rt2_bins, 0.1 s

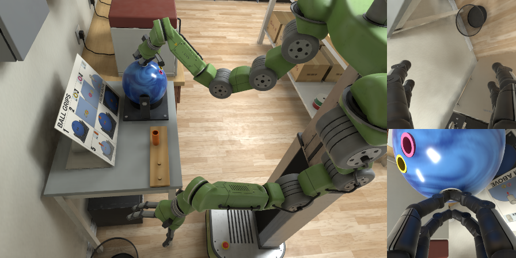R 634 -424 242, 42 -39 -82, 70 71 2, 0, tips 18 -6 146, 18 4 145, -18 5 146, -18 -5 146. L 538 260 90, 57 7 -82, -77 41 -50, 126, tips 18 74 147, 18 -74 147, -18 -74 147, -18 74 147. Camera 475 542 933, -8 -64 -77, -100 2 9

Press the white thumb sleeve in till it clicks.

0 127 131 135 128 129 130 255 128 126 129 128 131 130 128 131 130 128 126 129 128 127 128 128 128 128 0 128 128 128 128 128 128 128 128 128 128 128 128
